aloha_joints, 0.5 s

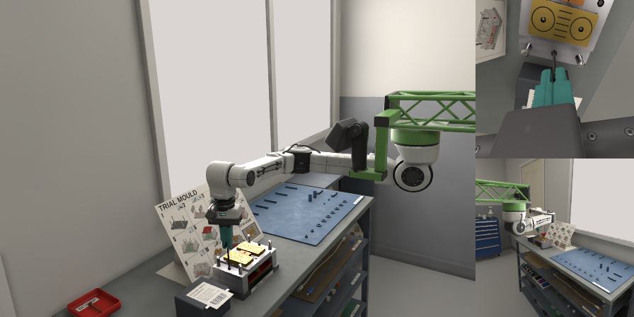R joints -11 93 -84 83 93 -96 161, 762 441 170, 0 -1 -100, -92 -39 1, 4. Torso joints 391. Base. Camera 116 1240 717, 57 -78 -26, -81 -58 -6
[-0.195, 1.632, -1.473, 1.447, 1.624, -1.681, 2.815, 0.04, 0.391, 0.000, 0.000, 0.000]

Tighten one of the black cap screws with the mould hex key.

[-0.195, 1.649, -1.468, 1.445, 1.640, -1.687, 2.601, 0.00, 0.389, 0.000, 0.000, 0.000]
